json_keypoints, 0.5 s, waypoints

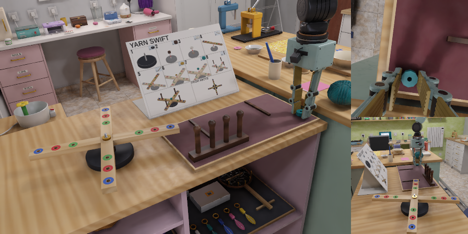R 700 -293 40, 0 0 -100, 100 1 0, 33. Camera 69 482 555, 79 -37 -49, -46 -88 -8
{"arm": {"points": [700.2, -292.9, 160.0, 674.0, -292.9, 40.0, 726.6, -292.5, 40.1]}}

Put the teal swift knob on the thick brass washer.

{"arm": {"points": [703.0, -281.4, 176.2, 680.4, -281.9, 56.1, 726.0, -280.5, 56.2]}}
